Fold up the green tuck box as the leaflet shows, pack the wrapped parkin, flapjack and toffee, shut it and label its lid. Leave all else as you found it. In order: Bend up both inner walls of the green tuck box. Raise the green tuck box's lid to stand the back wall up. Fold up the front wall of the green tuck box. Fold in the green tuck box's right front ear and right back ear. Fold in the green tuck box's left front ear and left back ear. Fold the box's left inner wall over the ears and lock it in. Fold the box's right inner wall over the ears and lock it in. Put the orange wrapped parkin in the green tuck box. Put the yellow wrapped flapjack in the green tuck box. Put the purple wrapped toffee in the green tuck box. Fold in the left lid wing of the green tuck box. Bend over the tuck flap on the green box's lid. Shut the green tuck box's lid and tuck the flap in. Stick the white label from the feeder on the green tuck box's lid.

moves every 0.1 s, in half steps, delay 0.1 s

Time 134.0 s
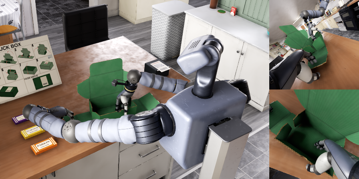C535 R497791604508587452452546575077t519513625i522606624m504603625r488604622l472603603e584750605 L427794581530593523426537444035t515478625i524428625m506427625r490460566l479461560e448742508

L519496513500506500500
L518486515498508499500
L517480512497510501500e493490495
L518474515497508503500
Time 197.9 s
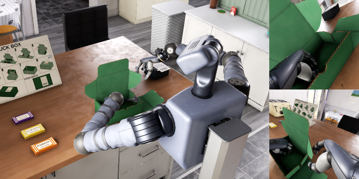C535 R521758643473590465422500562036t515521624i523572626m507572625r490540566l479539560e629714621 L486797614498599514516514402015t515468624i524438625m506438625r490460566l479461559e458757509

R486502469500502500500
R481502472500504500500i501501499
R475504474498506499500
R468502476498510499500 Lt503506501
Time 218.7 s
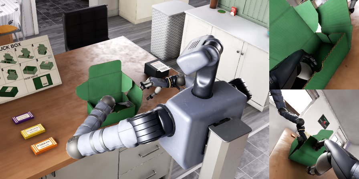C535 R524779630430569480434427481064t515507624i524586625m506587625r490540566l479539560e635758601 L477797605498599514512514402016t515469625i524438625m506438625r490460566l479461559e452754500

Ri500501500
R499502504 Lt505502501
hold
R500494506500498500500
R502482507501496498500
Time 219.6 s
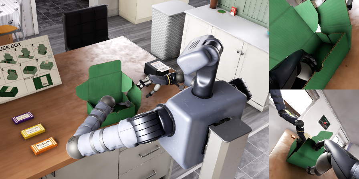C535 R523774629431569478434428479064t515507624i523586626m506587625r490540566l479539560e633756603 L477797605498599514512514402016t515469624i524438625m506438625r490460566l479461559e452754500

R475510493
R475514493499498502500
R477518494499498504500
R479522494
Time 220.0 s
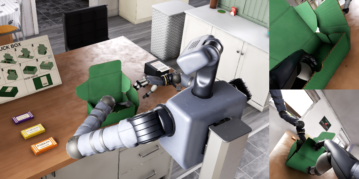C535 R518775627431568476436427478065t515507624i523586625m506587625r490540566l479539560e629759603 L477797605498599514512514402016t515469624i524438625m506438625r490460566l479461559e452754500

R482526496i501500500
R490530498
R494526500
hold
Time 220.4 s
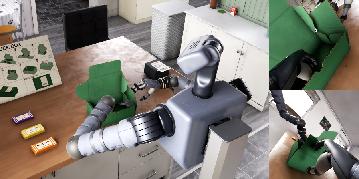C535 R516779626430567476437426478064t515507624i524586625m506587625r490540566l479539560e627761601 L478797605498599514512514402016t515469624i524438625m506438625r490460566l479461559e452754500

hold
hold
R497506503
R502500507501500496500t500506500i500493500m500493500
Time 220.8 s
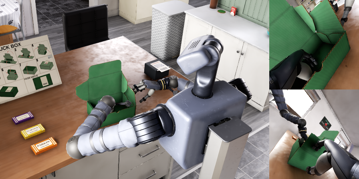C535 R515780626430567476437426478064t515507624i524586625m506587625r490540566l479539560e627761601 L477797605498599514512514402016t515469624i524438625m506438625r490460566l479461559e452754500

R515486518504498489500t500512500i500488500m500488500e518470521
R528472527506496483500i500488500m500488500
R532464529506496479500t500509500i500495500m500495500
R529464525507494475500t500503500i500497500m500496500
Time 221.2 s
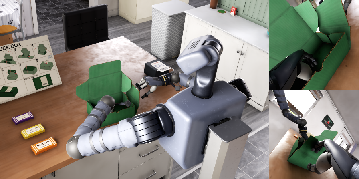C535 R521775629438575477430434474041t515518625i524574625m506574625r490540566l479539560e631753606 L477797605498599514512514402016t515469624i524438625m506438625r490460566l479461559e452754500

R520462520511492470500t500503500
R513460516512492466500t500504499i499496499m500497499
R507462511515494465500t501512498i499493499m500494499r500500497l501501498
R501468509515494465500t499500500i500501500m500501500r500500501l500501500
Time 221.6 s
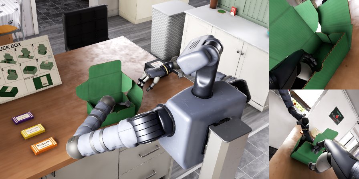C535 R525767632459589482418455465031t515524624i523570625m506570624r490540565l479539559e631741614 L477797605498599514512514402016t515469624i524438625m506438625r490460566l479461559e452754500

R494474504515494465500t500497501i500503501m500502501r500500501
R489480500511496470500t499494501l500500501
R493490502506500483500e484470513
R496500505
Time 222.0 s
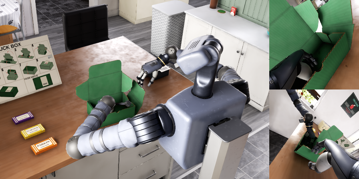C535 R525762632478597490412476460036t515521625i523572626m506572625r490540566l479539560e626732618 L477797605498599514512514402016t516469624i524438625m506438625r490460566l479461559e452754500

R500504506500500500500 Lt504503501
R499504504
hold
hold
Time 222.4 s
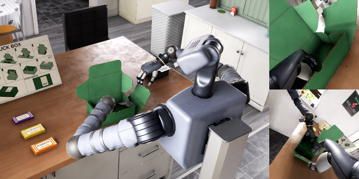C535 R525762632478597490412476460036t515521624i523572626m506572625r490540566l479539560e626731618 L477797606498599514512514402016t515469624i524438625m506438625r490460566l479461559e452754500

R497504503
R497504503
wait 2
R496512501500498500500t500506500i500494500m500495500
R494520500501498498500
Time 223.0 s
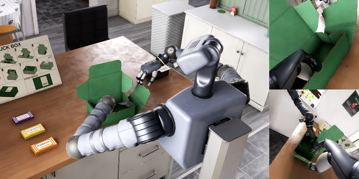C535 R525763632478597490412476459034t515522625i523571626m506571625r490540566l479539560e626732618 L477797605498599514512514402016t515469624i524438625m506438625r490460566l479461559e452754500

R492524499t500506500i500494500m500495500
R494524500501498498500t500505500i500494500m500495500
R494526500501496498500t500505500i500494500m500495500
R494526500t500499500i500494500m500495500
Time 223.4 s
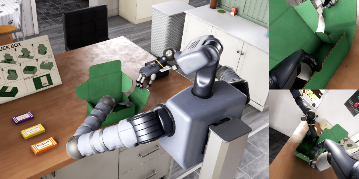C535 R524768631480597490412478457019t515529625i524563626m506564625r490540566l479539560e624734618 L477797605498599514512514402016t515469624i524438625m506438625r490460566l479461559e452754500

R494524500499498496500i500494500m500495500
R494520500i500494500m500495500
R494512500i500493500m500495500
R497508501i500493500m500495500
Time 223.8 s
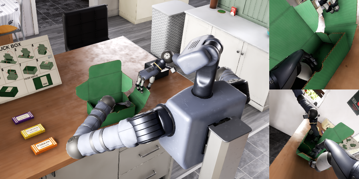C535 R523772630482598490412479456015t515527625i524556626m506558626r490540566l479539560e623735617 L477797605498599514512514402016t515469624i524438625m506438625r490460566l479461559e452754500

R499504504m500495500
Rm500495500
Rt500504500i500498499m500499500
Rt501511498i499495498m500497498r500500499l500500499
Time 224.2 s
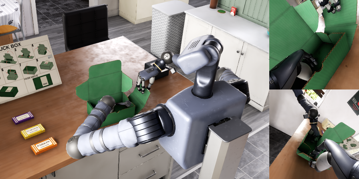C535 R523772629482598490412479456009t515527625i524550626m506553626r490540566l479539560e623735617 L477797605498599514512514402016t515469624i524438625m506438625r490460566l479461559e452754500

Rt500505500i500500499m500497500r500499500l500499500 Lt504502501
Rt500506500i500501500r499500500
Rt500507498i499497499m500498499
Rt502518494i498492497m499494496r500500497l501501498
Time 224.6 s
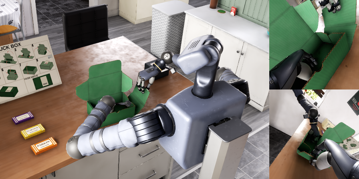C535 R523772629482598490412479456001t515534624i523550625m506551625r489540566l478539560e623735617 L477797605498599514512514402016t515469624i524438625m506438625r490460566l479461559e452754500

R498504506t503526488i496487494m499489492
R500504506t503524489i496487494l501501497
Rt503524490i497485494m500488494r500500497l501500497
Ri500484493m500489494
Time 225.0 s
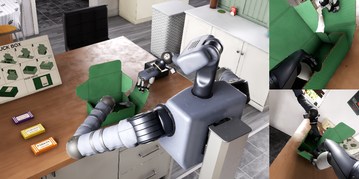C535 R523772629482598490413479456000t514536623i518549625m504550624r490540563l479540556e623735617 L477797605498599514512514402015t515468624i524438625m506438625r490460566l479461559e452754500

Rr500500497l500500498
Ri499486494r500500497l500500498
R498508506505500493500
R498520506509500480500t503526489i497487494r500501497l500501498
